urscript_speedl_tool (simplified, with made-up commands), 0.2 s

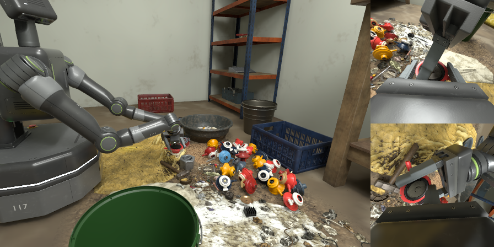R -42 449 1039, 9 75 65, -7 -65 76, 0. L -43 465 1001, 33 40 -85, -92 -6 -39, 76. Camera 625, 0 31 95, 100 -1 0

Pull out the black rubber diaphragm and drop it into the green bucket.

right: speedl(in_tool([0.001, -0.006, -0.004, 0.03, 0.00, -0.01]), a=5)
right: rq_move(255)
left: speedl(in_tool([0.000, 0.000, 0.000, 0.00, 0.00, 0.00]), a=5)
left: rq_move(101)
